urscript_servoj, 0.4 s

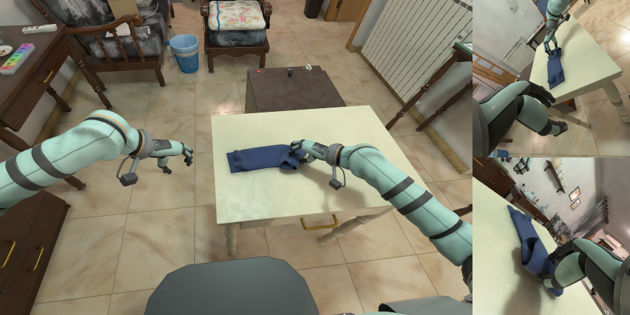R joints 10 52 -17 107 85 -39 -19, 474 -245 820, 29 26 -92, 68 62 39, 21, tips 13 21 105, 18 54 106, 3 54 106. L joints 47 56 -45 121 88 -73 22, 423 113 897, 0 0 -100, -45 89 0, 40, tips 12 -13 105, 18 -66 106, 3 -66 105. Torso joints 242. Base. Head -6 49. Camera 133 -8 1355, 55 -7 -83, -10 -99 1
servoj([0.1725, 0.8999, -0.2900, 1.8669, 1.4785, -0.6807, -0.3380]) # right
rq_move(190) # right
set_thumb([0.013, 0.021, 0.105]) # right
set_index([0.018, 0.054, 0.106]) # right
set_middle([0.003, 0.054, 0.106]) # right
servoj([0.8173, 0.9834, -0.7787, 2.1149, 1.5308, -1.2691, 0.3846]) # left
rq_move(127) # left
set_thumb([0.012, -0.013, 0.105]) # left
set_index([0.018, -0.066, 0.106]) # left
set_middle([0.003, -0.066, 0.105]) # left
set_torso([0.242])
set_base([0.000, 0.000, 0.0000])
set_head([-0.1031, 0.8552])

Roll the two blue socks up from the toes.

servoj([0.3392, 1.0190, -0.3850, 1.8531, 1.5685, -0.9120, -0.1932]) # right
rq_move(255) # right
set_thumb([0.013, 0.028, 0.104]) # right
set_index([0.018, 0.047, 0.105]) # right
set_middle([0.003, 0.046, 0.105]) # right
servoj([0.8178, 0.9835, -0.7785, 2.1145, 1.5316, -1.2692, 0.3843]) # left
rq_move(128) # left
set_thumb([0.013, -0.012, 0.105]) # left
set_middle([0.003, -0.065, 0.106]) # left
set_base([0.000, 0.000, 0.0002])
